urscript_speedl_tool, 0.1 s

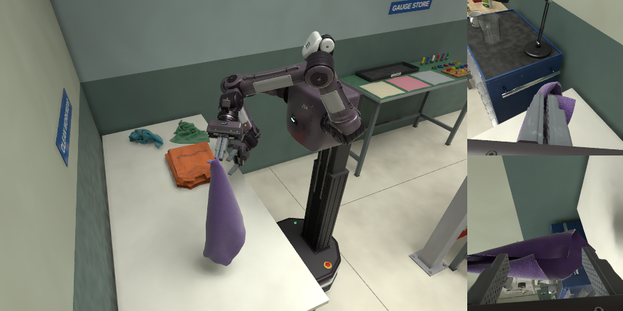R -41 843 1047, -49 9 -87, 4 100 8, 78. L -61 547 730, -19 47 -86, -98 0 22, 3. Base. Camera 1921, -2 60 80, 100 3 0

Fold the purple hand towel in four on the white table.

speedl(in_tool([-0.001, 0.004, 0.002, 0.00, -0.01, 0.06]), a=5) # right
rq_move(75) # right
speedl(in_tool([0.000, 0.000, 0.000, 0.00, 0.00, 0.00]), a=5) # left
rq_move(249) # left
set_base([0.000, 0.000, 0.00])
